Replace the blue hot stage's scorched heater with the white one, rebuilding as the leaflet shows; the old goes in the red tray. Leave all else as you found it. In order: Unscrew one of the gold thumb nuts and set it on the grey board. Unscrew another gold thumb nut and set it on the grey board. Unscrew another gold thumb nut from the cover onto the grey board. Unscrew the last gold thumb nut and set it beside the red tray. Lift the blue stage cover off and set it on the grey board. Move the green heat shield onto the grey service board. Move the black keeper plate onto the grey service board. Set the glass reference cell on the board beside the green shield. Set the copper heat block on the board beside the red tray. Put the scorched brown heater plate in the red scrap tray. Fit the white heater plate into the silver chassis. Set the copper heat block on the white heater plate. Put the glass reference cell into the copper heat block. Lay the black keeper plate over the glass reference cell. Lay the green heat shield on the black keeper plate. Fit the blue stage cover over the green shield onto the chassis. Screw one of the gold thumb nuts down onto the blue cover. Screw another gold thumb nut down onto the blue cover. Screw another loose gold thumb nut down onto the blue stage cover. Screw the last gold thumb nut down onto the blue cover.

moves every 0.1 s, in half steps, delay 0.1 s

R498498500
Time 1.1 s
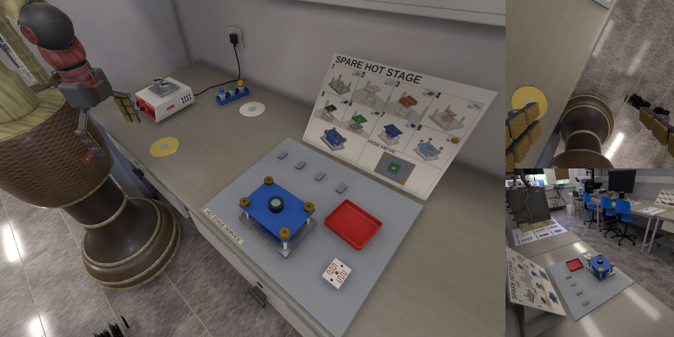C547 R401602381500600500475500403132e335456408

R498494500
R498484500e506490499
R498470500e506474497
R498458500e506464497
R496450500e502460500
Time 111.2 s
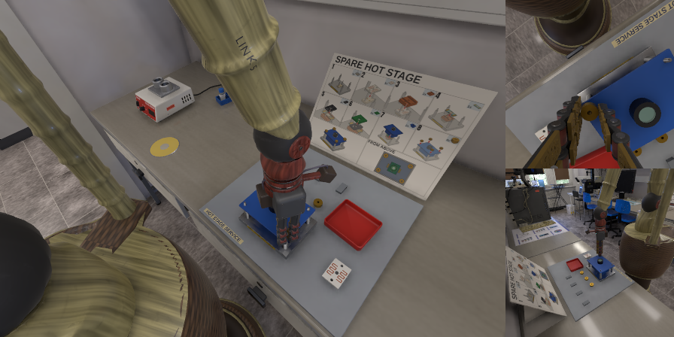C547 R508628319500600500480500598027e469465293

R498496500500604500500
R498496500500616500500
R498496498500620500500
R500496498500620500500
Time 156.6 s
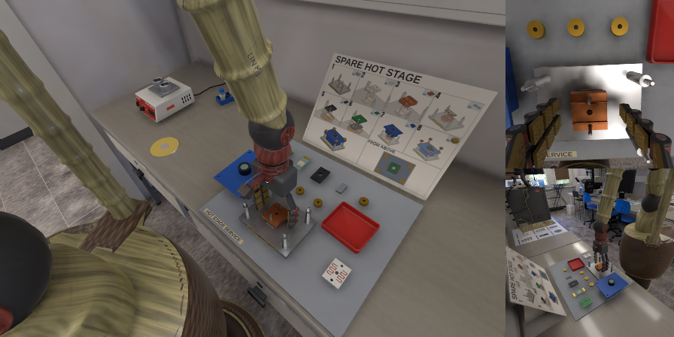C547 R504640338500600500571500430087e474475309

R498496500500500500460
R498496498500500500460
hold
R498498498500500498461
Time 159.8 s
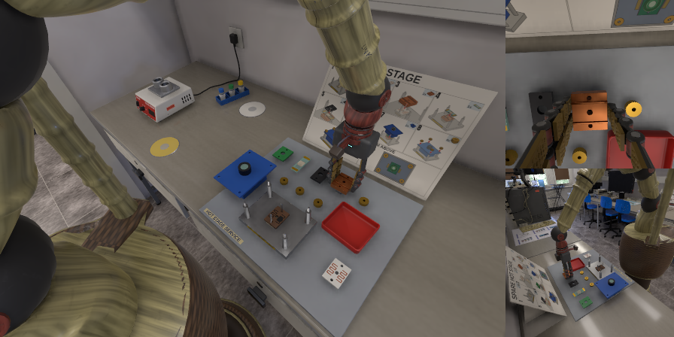C547 R554644363500600500571500430049e498494320

R496508498
hold
hold
R498500500500500500511
hold
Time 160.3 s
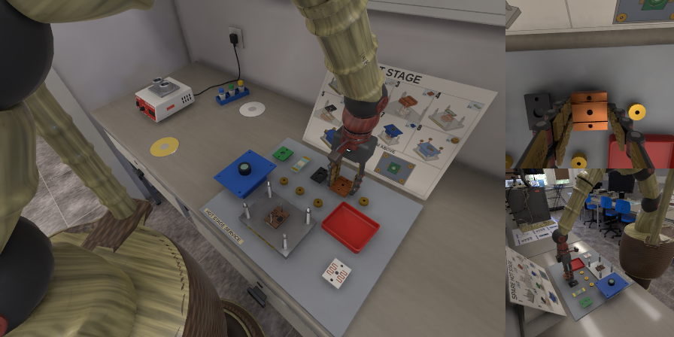C547 R553646363500600500571500430049e499496321

hold
hold
hold
R496494498
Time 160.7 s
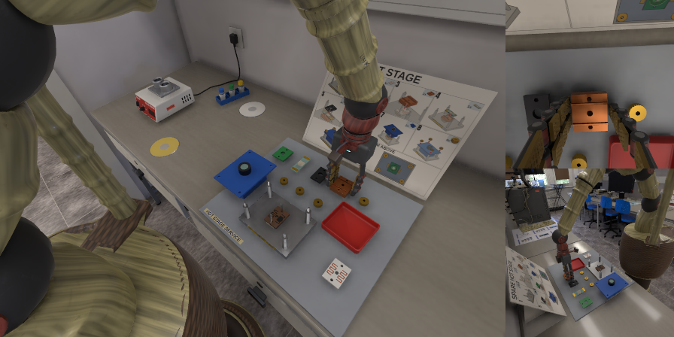C547 R554646364500600500571500430060e500497321

R496486498
R496466498
R494442498
R485422493
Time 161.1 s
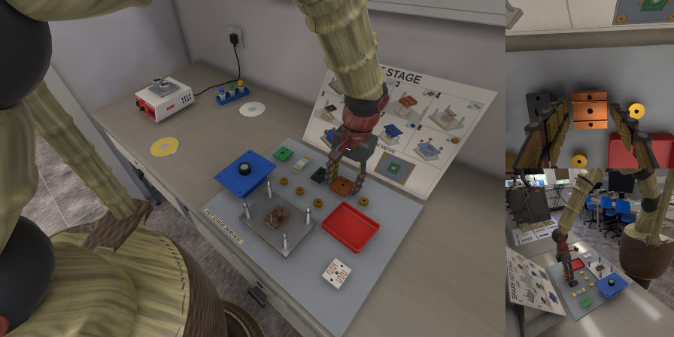C547 R553643363500600500571500430061e498495320

R471414486
R456424478
R440444469
R423466461
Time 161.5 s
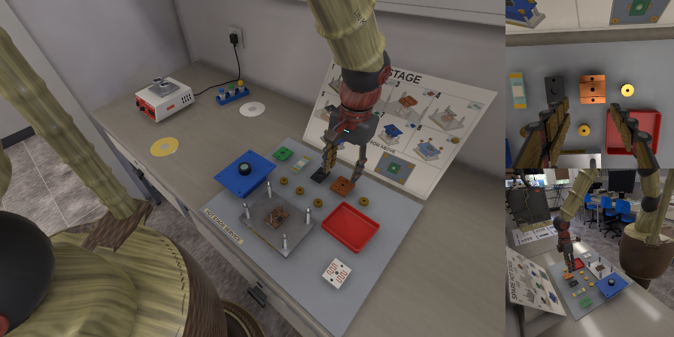C547 R548627361500600500571500430061e490482315

R412480454
R404490452
R402494452
R400498451
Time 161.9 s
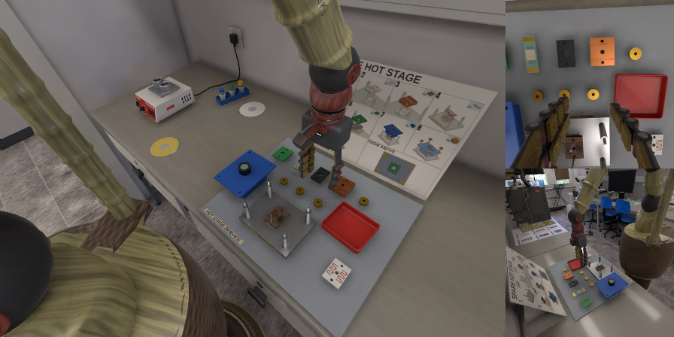C547 R530622351500600500571500430061e478472308

R406500452
R421506459
R436518469
R458536478
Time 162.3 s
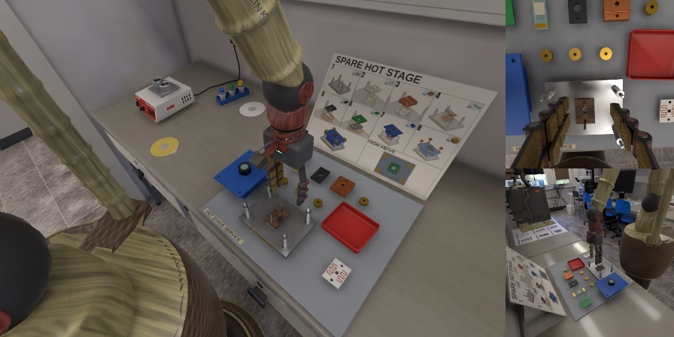C547 R510623341501600500571500430061e468466303

R475550486
R488558495
R494556498
R496544498
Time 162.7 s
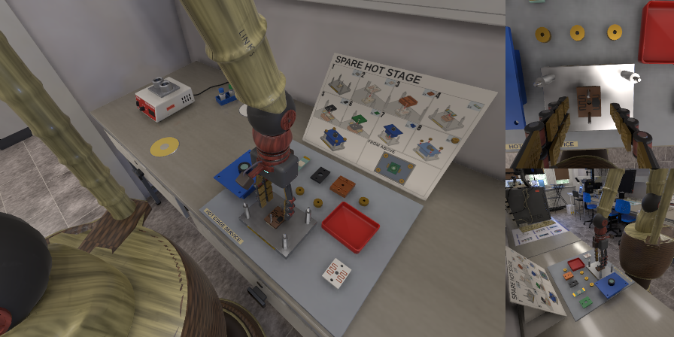C547 R504634338500600500571500430061e471471306

R496528498
R498512500
hold
R498496498
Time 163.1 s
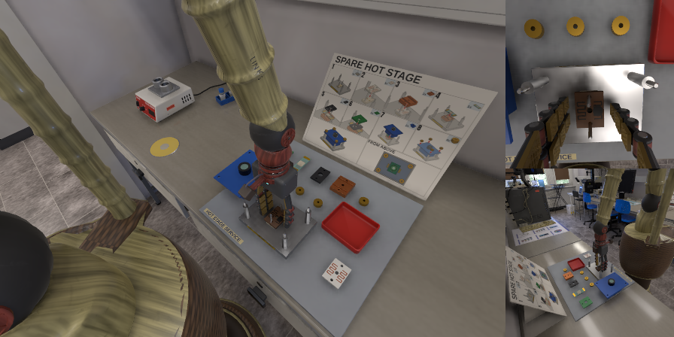C547 R504641338500600500571500430061e475476310

hold
R498496498500500498476
hold
hold
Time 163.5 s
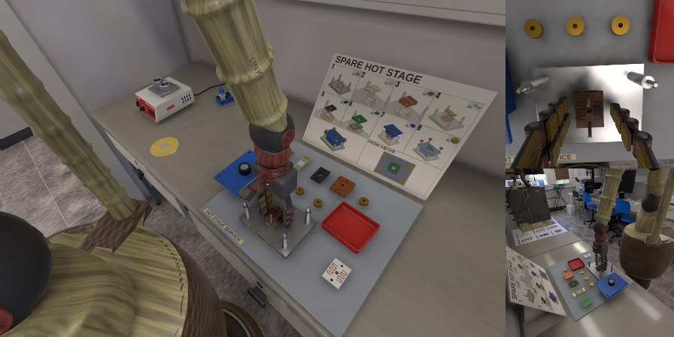C547 R504641338500600500571500430061e474476310

hold
hold
hold
hold
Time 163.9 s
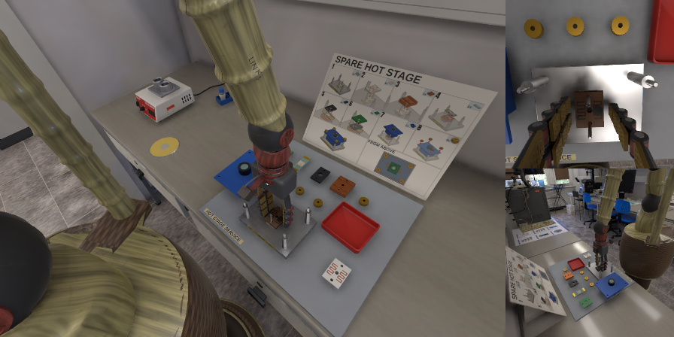C547 R504641338500600500571499430052e474476310

hold
hold
hold
R498492500
